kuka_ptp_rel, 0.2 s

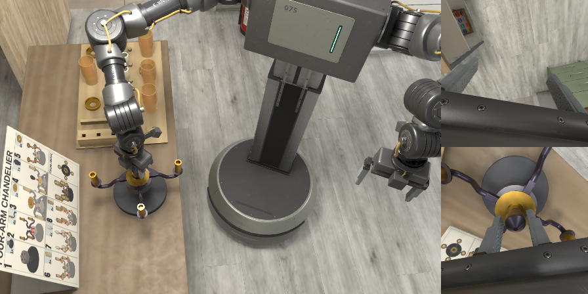R joints 84 43 -101 86 -75 -4 149, 544 -363 151, 1 0 -100, 28 96 0, 37. L joints 134 34 -123 105 -75 32 154, 506 291 444, 0 0 -100, 0 100 0, 110. Torso joints 892. Base. Camera 1109 33 1369, -52 -13 -85, -34 94 6

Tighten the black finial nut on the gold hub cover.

R: PTP_REL {A1 1.08, A2 0.08, A3 -2.06, A4 0.45, A5 1.39, A6 0.79, A7 -23.38}
R: GRIP(43.4)
L: PTP_REL {A1 0.00, A2 -0.01, A3 0.03, A4 0.07, A5 0.01, A6 -0.02, A7 0.09}
